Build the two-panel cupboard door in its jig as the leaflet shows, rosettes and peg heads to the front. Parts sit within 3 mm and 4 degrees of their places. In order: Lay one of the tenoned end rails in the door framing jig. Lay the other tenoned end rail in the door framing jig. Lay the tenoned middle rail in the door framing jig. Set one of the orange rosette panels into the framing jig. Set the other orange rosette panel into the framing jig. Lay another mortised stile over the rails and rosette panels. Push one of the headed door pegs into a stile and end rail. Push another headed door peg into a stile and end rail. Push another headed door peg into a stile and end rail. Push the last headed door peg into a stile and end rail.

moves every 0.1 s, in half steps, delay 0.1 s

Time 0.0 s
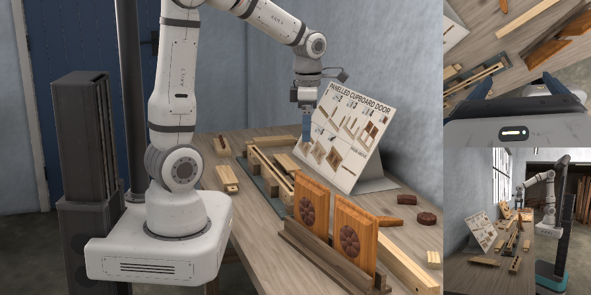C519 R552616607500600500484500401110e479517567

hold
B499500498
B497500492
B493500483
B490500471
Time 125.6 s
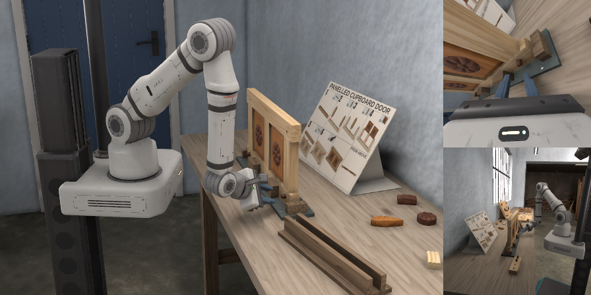C519 R532673636564546562514572432030e491553601

R465498547518508532500
R474500548518506532500
R483502548517506533500
R488506551515506534500
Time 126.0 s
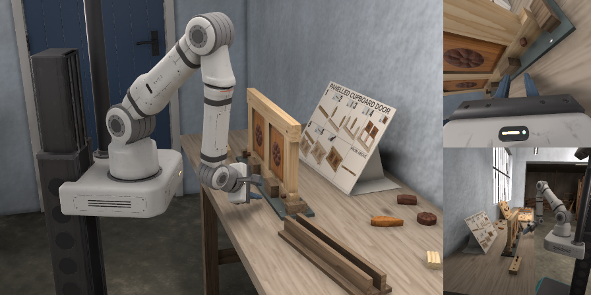C519 R524672644558550565496581441030e491550606

R494508554515506534500
R495506560512504535500
R494504566512502535500
R491502574509502536500
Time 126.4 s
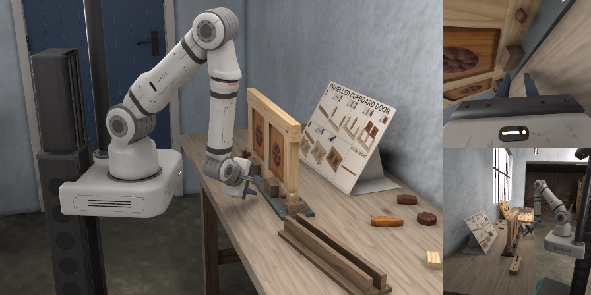C519 R522673656546556569471583452030e495548615

R489500582508500537500
R486496591505500538500
R479492599504498537500
R472490602502498536500
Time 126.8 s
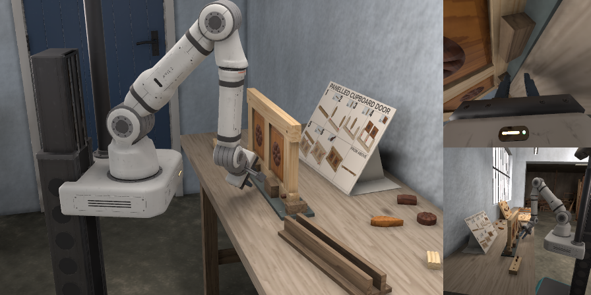C519 R519673673530562572450575457030e497544632

R465488603501498533500
R459488601500500532500
R453486600497500533500
R448486597495500532500
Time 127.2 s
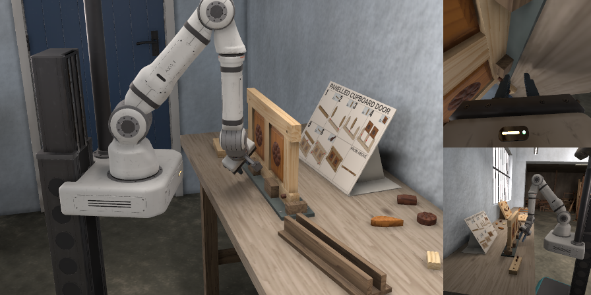C519 R513671694514568572433560456030e494540651

R443486594493502531500
R439486592492506530500
R443486589492510530500
R451488592490512529500
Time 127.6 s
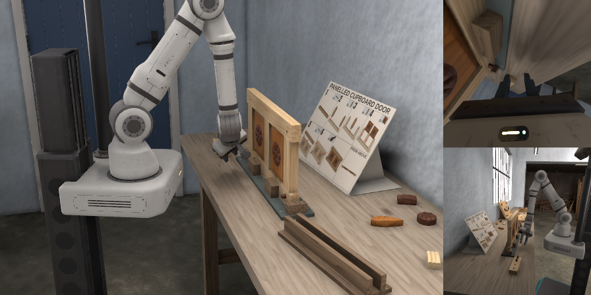C519 R501669714499573569421541455030e485535668

R468490597491516527500
R480492604492520525500
R491492606495526525500
R498492606496528523500
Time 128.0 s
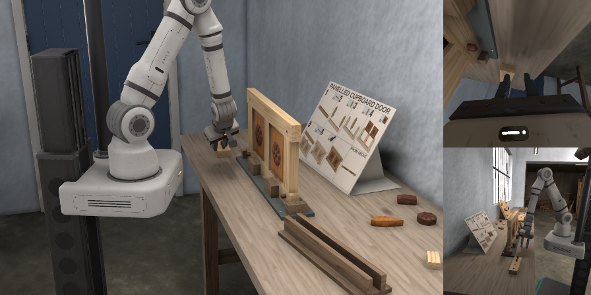C519 R493667734492576564410522462030e476533681

R505492605497530521500
R510492601498530520500
R511492583499528518500
R512492563499522513500
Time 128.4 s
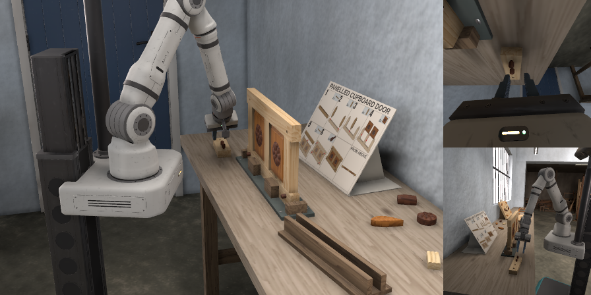C519 R494665756493577563402506481030e471536691

R508494535500512507500
hold
R500500500
R501500498
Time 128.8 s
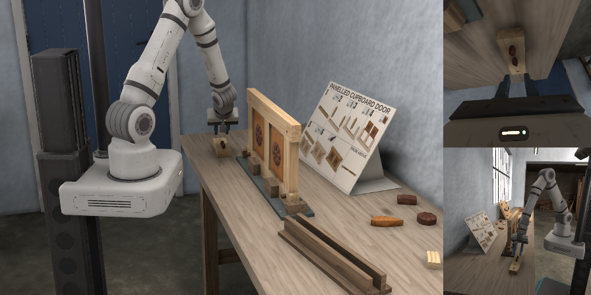C519 R495664765494577564400500491030e470537694

hold
hold
hold
R502512501
R502524504501502498500
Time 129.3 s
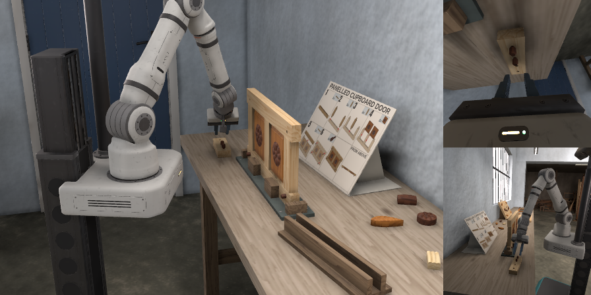C519 R495664765494577564400500491030e471537694

R502534504
R501536503
R502530501
R500524500
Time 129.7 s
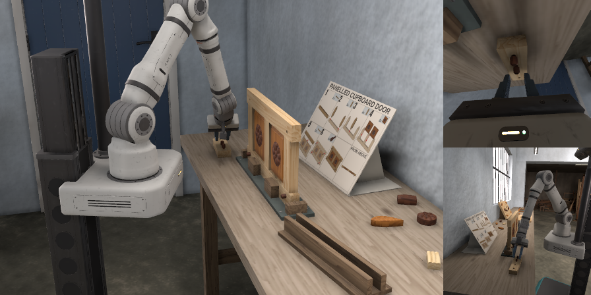C519 R496671765495576564400500492030e474541698

R500512500
hold
R500500500
R500500500500500500470
hold
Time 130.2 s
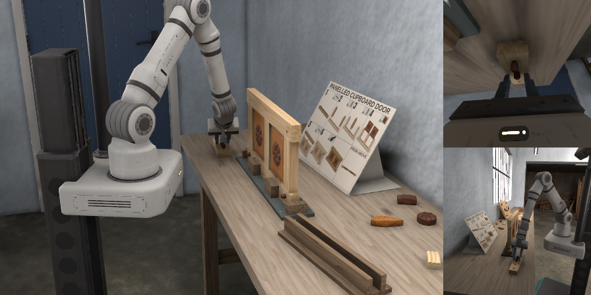C519 R496674765495576564400501492030e475543700

hold
hold
hold
hold
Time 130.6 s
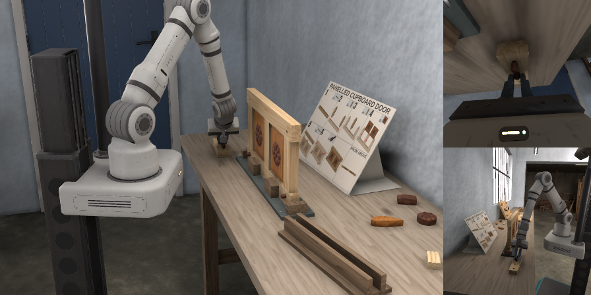C519 R496674765495576564400501492013e475543700

hold
hold
R500484500
R501464498
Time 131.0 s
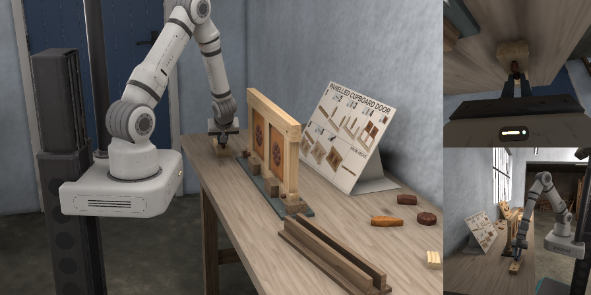C519 R496673765495576564400500492013e475543700

R502442492502498497500
R506426482507496492500
R509412468511492485500
R510406455512488479500
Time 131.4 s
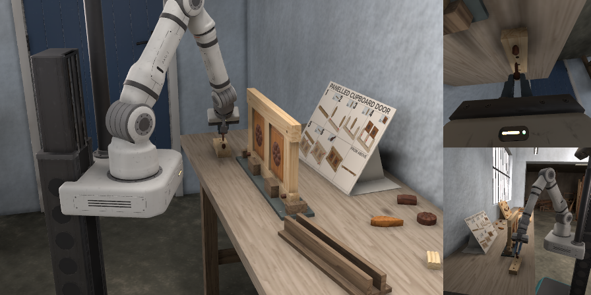C519 R497661763497575567401504490013e470537693

R512406444512486475500
R513408438513486473500
R516412433513486470500
R517418431512486468500
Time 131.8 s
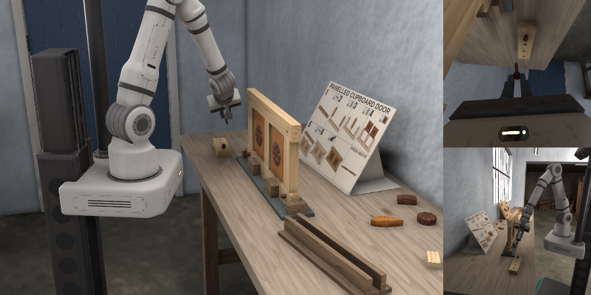C519 R499642751503568573405524482013e461525676

R517424431510488467500
R517426431510490464500
R517432431508490463500
R517436431505492464500
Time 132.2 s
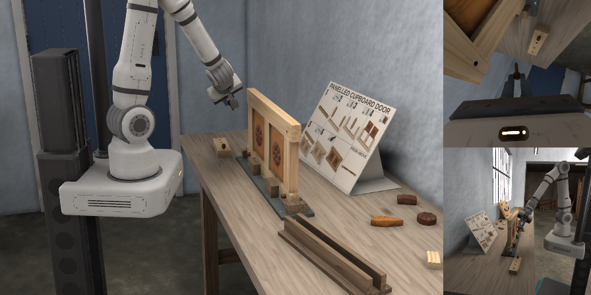C519 R502628738511561578414545477013e448519660

R521440433503494463500
R523442433502496462500
R527444435501496463500
R530446437499498462500
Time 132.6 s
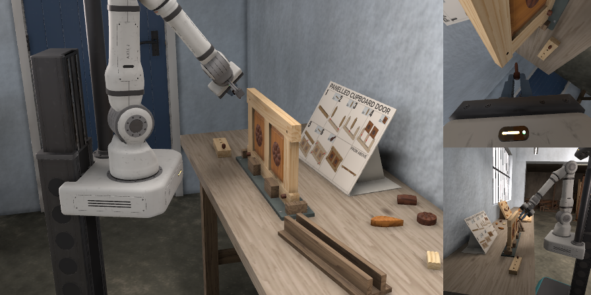C519 R507613722525553581433570475013e433517650

R534448439497498461500
R533450436495500462500
R532454433493500464500
R531458428492502463500
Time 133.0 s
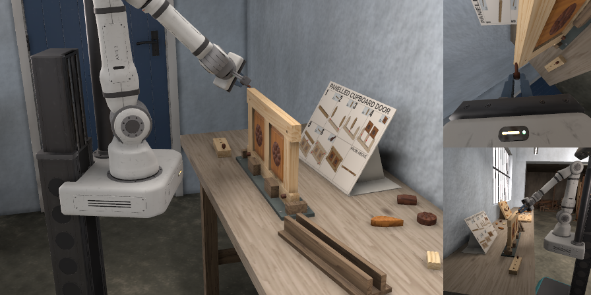C519 R514603709537547580454584472013e422517647

R528462424489502463500
R523466421486504464500
R524474416483504467500
R521480413480504467500
